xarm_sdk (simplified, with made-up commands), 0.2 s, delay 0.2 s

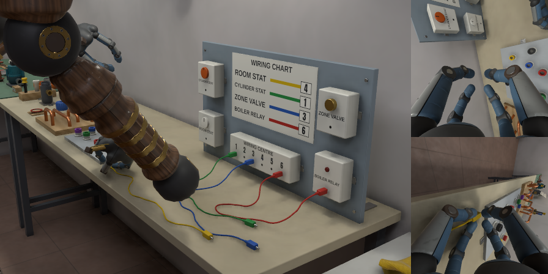R 466 427 27, 0 75 -66, 71 46 53, 23, tips 0 -21 178, 20 0 178, 0 21 178, -22 1 178. L 564 552 349, 72 -23 -65, -65 -53 -54, 38, tips 0 29 179, 29 0 179, 0 -28 179, -29 0 179. Base. Camera -176 -1100 632, 54 78 -30, 82 -57 -1
right.set_servo_cartesian([466.3, 426.7, 26.6, 141.0, -32.2, 146.4])
right.set_gripper_position(98)
right.move_thumb(0.0, -21.3, 178.2)
right.move_index(19.9, -0.2, 178.2)
right.move_middle(0.1, 21.0, 177.9)
right.move_ring(-22.4, 1.4, 178.5)
left.set_servo_cartesian([563.7, 552.4, 349.4, -140.6, -32.3, -74.4])
left.set_gripper_position(164)
left.move_thumb(0.0, 28.9, 178.5)
left.move_index(28.7, 0.1, 178.8)
left.move_middle(0.2, -28.4, 179.0)
left.move_ring(-29.0, -0.4, 178.9)
base.move(0.0, 0.0, 0.0)

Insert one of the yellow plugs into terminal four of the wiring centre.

right.set_servo_cartesian([467.0, 426.4, 34.2, 141.1, -32.1, 146.4])
right.set_gripper_position(73)
right.move_thumb(0.0, -19.3, 177.2)
right.move_index(15.9, -0.2, 176.2)
right.move_middle(0.1, 17.0, 175.9)
right.move_ring(-17.4, -0.6, 176.5)
left.set_servo_cartesian([563.8, 552.7, 349.2, -140.6, -32.3, -74.4])
left.set_gripper_position(165)
left.move_thumb(0.0, 29.1, 177.8)
left.move_index(28.8, 0.2, 178.8)
left.move_middle(-0.1, -28.2, 178.9)
left.move_ring(-29.4, -0.1, 178.4)
base.move(0.2, 0.0, 0.0)
